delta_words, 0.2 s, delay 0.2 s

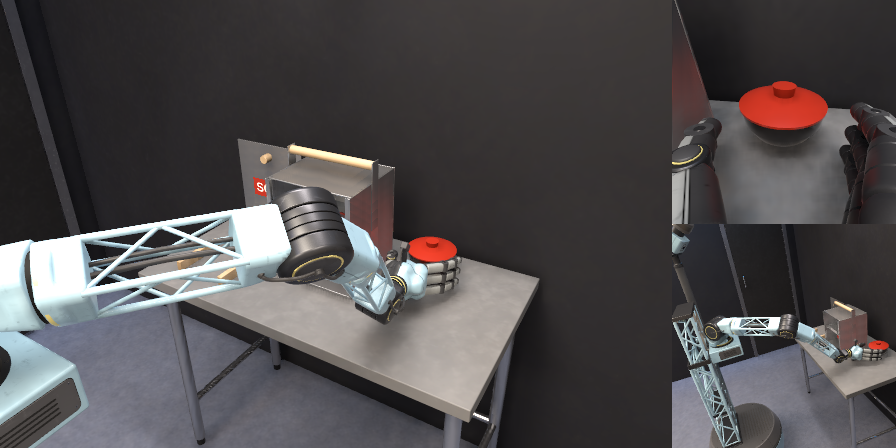R 216 761 1211, 50 18 85, 86 0 -50, 152, tips 0 -91 176, 30 88 178, 0 89 178, -30 89 178. Base. Camera 1561, -1 46 89, 100 2 0

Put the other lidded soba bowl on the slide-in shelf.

R right 25 down 4 away 44 tipaway 0t500500500i500499500m500499500r500499500
